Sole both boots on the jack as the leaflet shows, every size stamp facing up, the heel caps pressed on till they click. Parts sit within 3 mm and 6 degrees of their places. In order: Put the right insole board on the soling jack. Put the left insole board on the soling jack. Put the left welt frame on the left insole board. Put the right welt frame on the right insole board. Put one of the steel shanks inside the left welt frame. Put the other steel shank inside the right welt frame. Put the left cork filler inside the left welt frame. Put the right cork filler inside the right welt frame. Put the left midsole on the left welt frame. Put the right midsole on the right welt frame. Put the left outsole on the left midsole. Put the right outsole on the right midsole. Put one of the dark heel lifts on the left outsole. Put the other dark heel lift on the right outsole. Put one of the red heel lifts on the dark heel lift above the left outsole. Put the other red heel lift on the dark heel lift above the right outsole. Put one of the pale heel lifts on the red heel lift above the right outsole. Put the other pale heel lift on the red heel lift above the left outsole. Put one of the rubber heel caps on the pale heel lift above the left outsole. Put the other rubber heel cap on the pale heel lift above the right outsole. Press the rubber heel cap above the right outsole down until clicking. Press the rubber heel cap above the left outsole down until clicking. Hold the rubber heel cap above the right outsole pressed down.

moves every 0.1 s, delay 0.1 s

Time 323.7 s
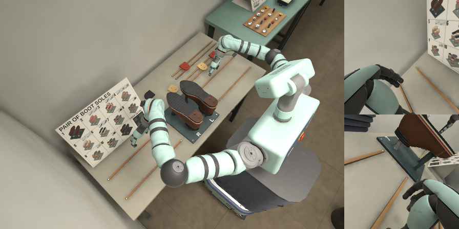C562 R565774476500600500434500425041t513502598i512575599m506537562e647736471 L461734345498600503567499574067t513500605i517421605m504421606e501679291

hold
hold
hold
Rt500499501i501503502m499500504
Rt500495504i502507505m499501518
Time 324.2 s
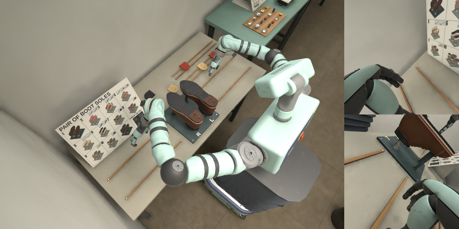C562 R565774476500600500434500425042t513502599i513576599m505536563e646736471 L461734346498600502567500574067t513500605i517421605m504421606e501679291

Rt501491505i504510505m498519535
Rt500489504i504507504m498547538
Rt501492501i503506501m499546524
Rt499497500m500535507
Rt500499500m500516500
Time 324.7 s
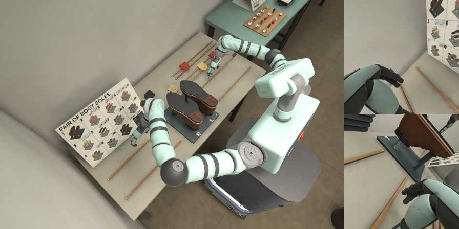C562 R565774476500600500434500425081t513490603i517589604m503582606e646736471 L461734346498600502567500574067t513500605i517421605m504421606e501679291

hold
Rm500503500
Rt500502501i500497501m500497500
R501498502500502500500t500505501i500495501m500496500
R502498505500506500500m500496500
R503498509500510500500t500505501i500496500m500496500
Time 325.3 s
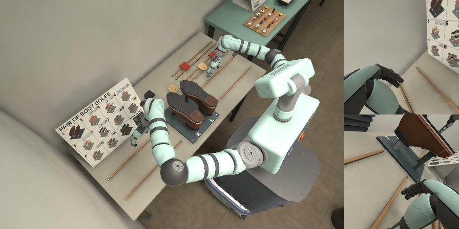C562 R565774477500600500432500426081t513492604i517585605m503586605e647735471 L461734346498600502567500574067t513500605i517421605m504421606e501679291

R503498513500513500500
R503498516500516500500i500499500m500501500
R504498518500518500500t500506502i500495501m500498500
R504497519501518500500t499500500i501500500m500499500
R504497519501518500500t499501501i500497501
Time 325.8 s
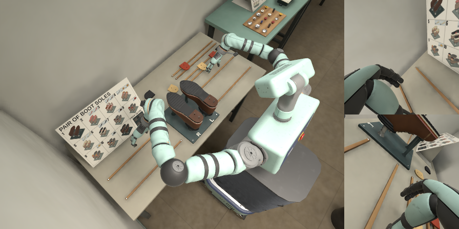C562 R567774486501600500414500449071t513498606i517580606m503583605e652734471 L461734346498600502567500574067t513500605i517421605m504421606e501679291

R504497518500518501500t500509501i500493501m500497500
R503498518500518501500t501519501i500487501m500494500
R503498518501518500500i500489500m500494500
R504497518501518500500t500490498i500508499m500502500
R504497517500518500500
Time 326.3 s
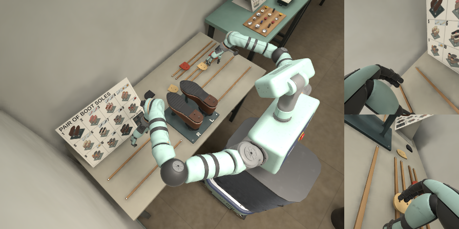C562 R568773496500600500402500481047t514514607i517569606m503577605e656732471 L461734346498600502567500574067t513500605i517421605m504421606e501679291

R504497517500518500500
R504497517501518500500
R503498517501518500500
R503498516500518500500
R503497516500518500500
